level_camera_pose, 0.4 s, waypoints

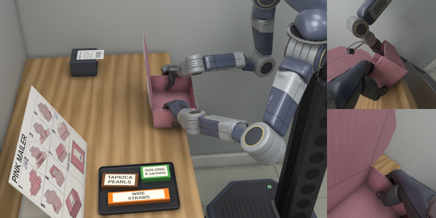R 19 1054 1528, -24 97 8, -34 -17 93, 2, tips 17 40 122, 21 60 124, 4 54 125, -12 50 119, -27 55 110. L 46 1045 1300, -36 86 37, 4 41 -91, 14, tips 14 -29 124, 21 -58 123, 4 -59 123, -12 -62 121, -27 -69 109. Base. Camera 1080, 0 61 79, 100 -1 0
R505763632476597508466483593002t500500500i500500500m500500500r500500500l500500500 L512761575464586537504541409014t500500500i500500500m500500500r500500500l500500500 B500500500

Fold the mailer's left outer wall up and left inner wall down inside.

R505765632477597508465484592000t492522489i499483493m501487492r500497499 L511763575465592519505522403000t501494499i500502500m499500500l500501500
